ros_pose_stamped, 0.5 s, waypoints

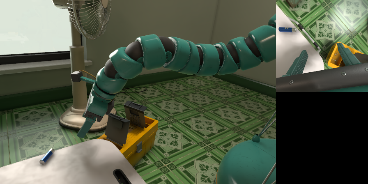R 724 74 329, 49 -2 -87, 27 -95 17, 76. Camera 471 554 663, 17 -91 -39, -98 -21 5
pose: {position: {x: 0.7235, y: 0.0741, z: 0.3292}, orientation: {x: 0.955, y: 0.153, z: 0.247, w: 0.052}}
gripper: {position: 0.0758}

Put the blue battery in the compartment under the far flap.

pose: {position: {x: 0.7599, y: 0.1768, z: 0.3322}, orientation: {x: 0.937, y: 0.019, z: 0.350, w: -0.006}}
